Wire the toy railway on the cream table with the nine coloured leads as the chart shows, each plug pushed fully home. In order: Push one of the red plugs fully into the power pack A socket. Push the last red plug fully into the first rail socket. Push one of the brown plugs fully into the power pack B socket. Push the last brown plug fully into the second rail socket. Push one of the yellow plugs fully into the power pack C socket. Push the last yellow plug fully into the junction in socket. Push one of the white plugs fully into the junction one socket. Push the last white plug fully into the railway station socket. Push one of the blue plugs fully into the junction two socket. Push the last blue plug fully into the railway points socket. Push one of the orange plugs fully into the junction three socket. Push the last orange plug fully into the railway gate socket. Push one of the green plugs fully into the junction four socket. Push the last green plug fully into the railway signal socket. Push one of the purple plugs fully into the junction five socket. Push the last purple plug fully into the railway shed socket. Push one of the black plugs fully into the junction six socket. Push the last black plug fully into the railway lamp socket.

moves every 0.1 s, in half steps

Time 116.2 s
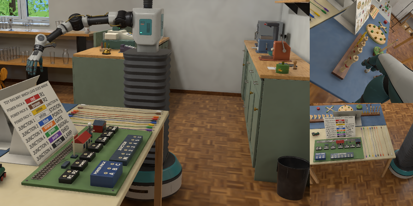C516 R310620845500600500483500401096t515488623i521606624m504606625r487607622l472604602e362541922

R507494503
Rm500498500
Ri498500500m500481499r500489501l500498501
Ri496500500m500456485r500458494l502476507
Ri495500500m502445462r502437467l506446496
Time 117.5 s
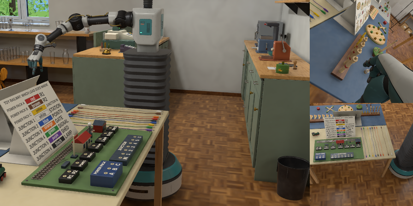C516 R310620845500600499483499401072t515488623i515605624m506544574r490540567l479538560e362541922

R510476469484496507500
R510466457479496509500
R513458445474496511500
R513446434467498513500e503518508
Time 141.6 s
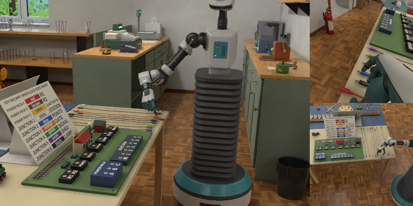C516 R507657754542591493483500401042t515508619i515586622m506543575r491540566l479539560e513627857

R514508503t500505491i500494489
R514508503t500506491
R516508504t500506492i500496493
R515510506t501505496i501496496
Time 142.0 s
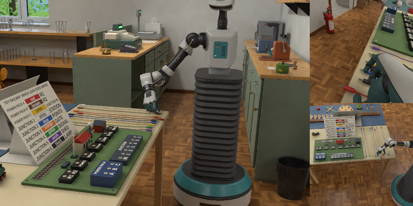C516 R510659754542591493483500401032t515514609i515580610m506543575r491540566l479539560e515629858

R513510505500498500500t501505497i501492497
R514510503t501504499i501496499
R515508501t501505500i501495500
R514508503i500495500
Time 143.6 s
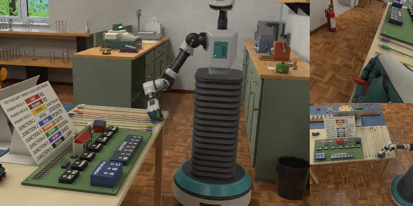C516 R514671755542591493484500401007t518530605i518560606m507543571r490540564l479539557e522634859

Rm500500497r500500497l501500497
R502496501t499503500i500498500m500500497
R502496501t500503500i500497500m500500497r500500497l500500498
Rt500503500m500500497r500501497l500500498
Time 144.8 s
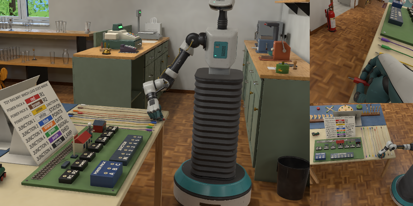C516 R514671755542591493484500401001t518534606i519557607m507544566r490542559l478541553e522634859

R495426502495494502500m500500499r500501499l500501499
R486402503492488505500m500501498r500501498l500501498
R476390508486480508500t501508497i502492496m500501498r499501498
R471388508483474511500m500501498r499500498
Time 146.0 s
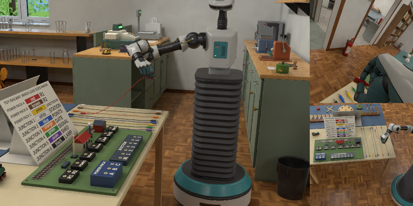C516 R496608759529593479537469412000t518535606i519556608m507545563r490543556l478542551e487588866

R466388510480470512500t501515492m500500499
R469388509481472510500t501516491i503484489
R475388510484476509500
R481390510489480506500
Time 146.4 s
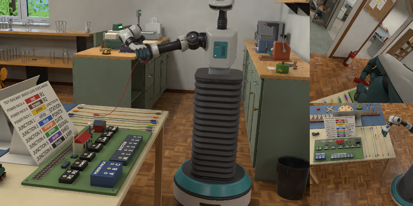C516 R489586760527592472555461426000t518535606i519556608m507545562r490543556l478542551e487585857

R491396512493488506500
R504404512
R511414515
R517424517t501511494i502488492
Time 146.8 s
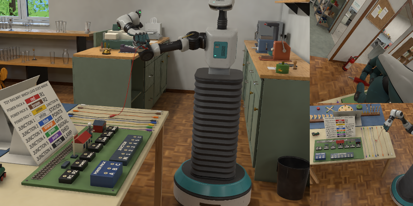C516 R488567763527592470560460431000t518535606i519556608m507545562r490543556l478542551e488582846

R519434518t500507497i501492495
R520442514
R524454511
R527462508
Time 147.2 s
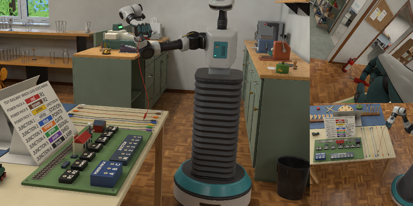C516 R492555765527592471560460430001t518535606i519556608m507545562r490543556l478542551e488578842

R530470505500498500500
R531472503
R531474503
R530474505
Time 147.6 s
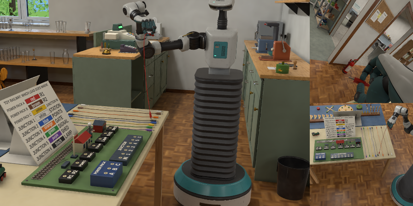C516 R497550766527592471560460431001t518535606i519556608m507545562r490543556l478542551e489577839

R530474505
R531472503
R533472504
R533472504
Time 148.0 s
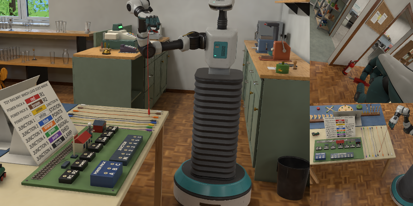C516 R503545766527592471560460431001t518535606i519556608m507545562r490543556l478542551e490576836

R530474505
R530474505
R530474505
R531474503
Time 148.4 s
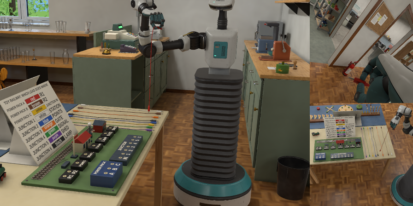C516 R508541767527592471560460431001t518535606i519556608m507545562r490543556l478542551e491575832

R523480502
R512488502
hold
hold
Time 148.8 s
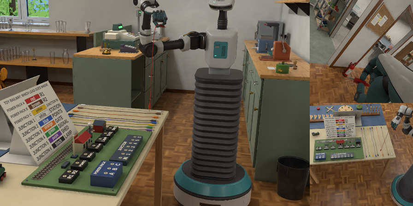C516 R511538767527592471560460431001t518535606i519556608m507545562r490543556l478542551e492574830

hold
hold
hold
hold
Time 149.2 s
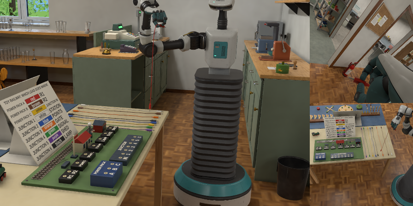C516 R511538767527592471560460431001t518535606i519556608m507545562r490543556l478542551e492574830

hold
hold
hold
hold
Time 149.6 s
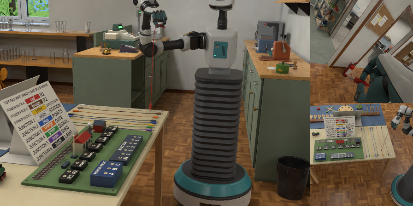C516 R511538767527592471560460431001t518535606i519556608m507545562r490543556l478542551e492574830

hold
hold
hold
hold
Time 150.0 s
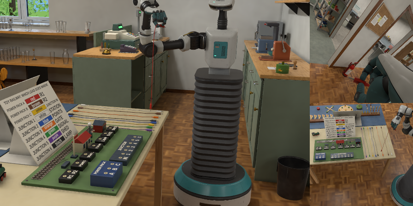C516 R511538767527592471560460431001t518535606i519556608m507545562r490543556l478542551e492574830

hold
hold
hold
hold
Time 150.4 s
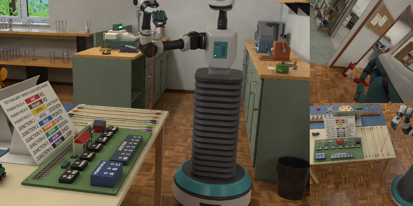C516 R511538767527592471560460431001t518535606i519556608m507545562r490543556l478542551e492574830

hold
hold
hold
hold
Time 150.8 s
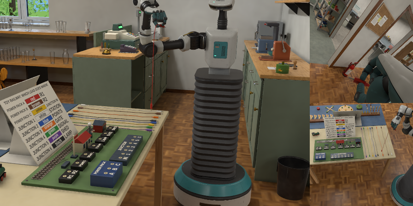C516 R511538767527592471560460431001t518535606i519556608m507545562r490543556l478542551e492574830

hold
hold
hold
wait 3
B501500500
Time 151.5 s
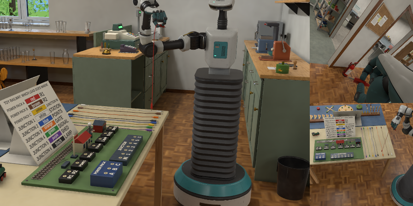C516 R511538767527592471560460431001t518535606i519556608m507545562r490543556l478542551e492574830

B504500500
B508500500
B512500500
B517500500
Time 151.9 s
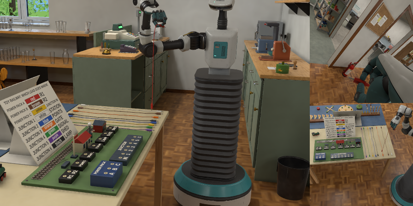C516 R511538766527592471560460431001t518535606i519556608m507545562r490543556l478542551e492574827

Rt502507497 B521500500
B525500501
B529500501
B533499501
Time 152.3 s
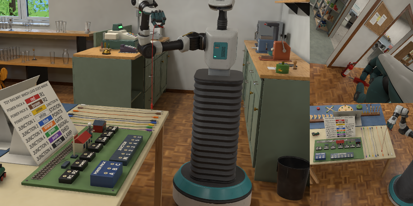C516 R509538755527592471560460431001t519535606i519556608m507545562r490543556l478542551e490574817

B536499500
B539500500
B541500500
B544500501
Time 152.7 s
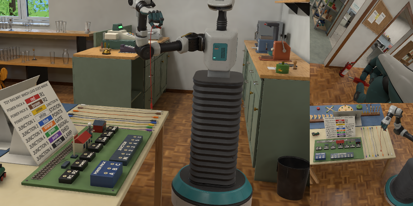C516 R505538740527592471560460431001t519535606i519556608m507545562r490543556l478542551e487574802

B547499501
B550499501
B552499501
B553500501
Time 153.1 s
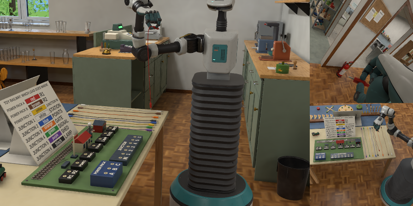C516 R502538720527592471561460431001t519535606i519556608m507545562r490543556l478542551e483574782

B554500501
B555500501
B556499501
B556499501
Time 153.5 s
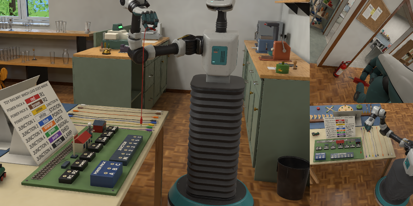C516 R498538697527592471561460431001t519535606i519556607m507545562r490543556l478542551e479574760

Rt500506498i502492495 B557499501
B556500500
B555500500
B554500501
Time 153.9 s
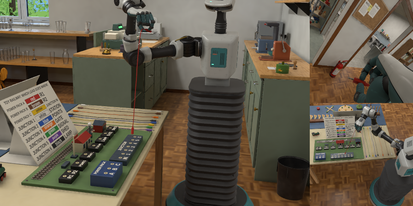C516 R493539674527592471561460431001t518534607i520555607m507545562r490543556l478542551e474574737

B553499501
B551499501
Rt501507497 B549500501
B547500501
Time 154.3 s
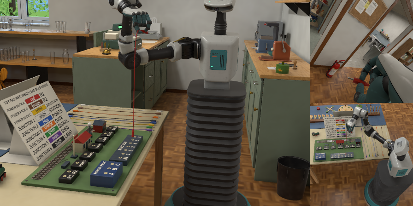C516 R490539654527592471561460431001t518534607i520555607m507545562r490543556l478542551e470574716

B545500501
B542499500
B538499500
B535499500
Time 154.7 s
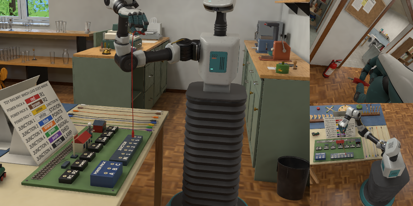C516 R487539636527592471561460432001t518534607i520555607m507545562r490543556l478542551e467574699

B532500501
B529500501
B525500501
B521500500
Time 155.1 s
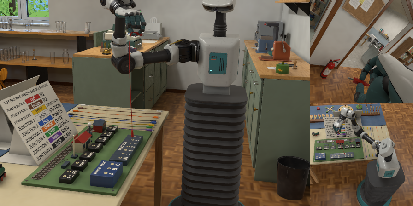C516 R485539624527592471561460432001t518534607i520555607m507545562r490543556l478542551e465574687

B516500500
B512500500
B508500500
hold
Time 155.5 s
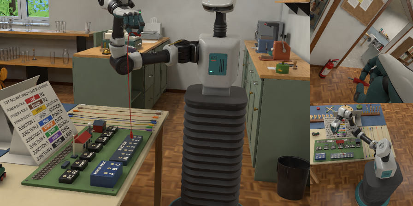C516 R484538619527592471561460432001t518534607i520555608m507545562r490543556l478542551e464574682

hold
hold
hold
hold
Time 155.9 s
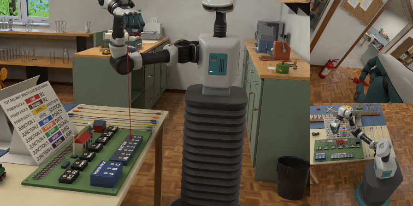C516 R484538619527592471561460432001t518534607i520555608m507545562r490543556l478542551e464574682

hold
hold
hold
hold
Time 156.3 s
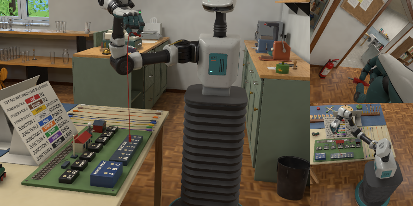C516 R484539619527592471561460432001t518534607i520555608m507545562r490543556l478542551e464574681

hold
hold
hold
hold
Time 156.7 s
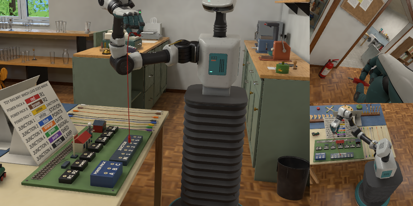C516 R484538619527592471561460432001t518534607i520555608m507545562r490543556l478542551e464574681

hold
hold
hold
hold
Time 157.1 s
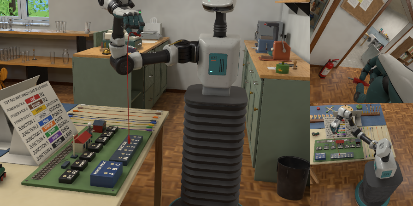C516 R484538619527592471561460432001t518534607i520555608m507545562r490543556l478542551e464574681

hold
hold
Rt501508496
hold
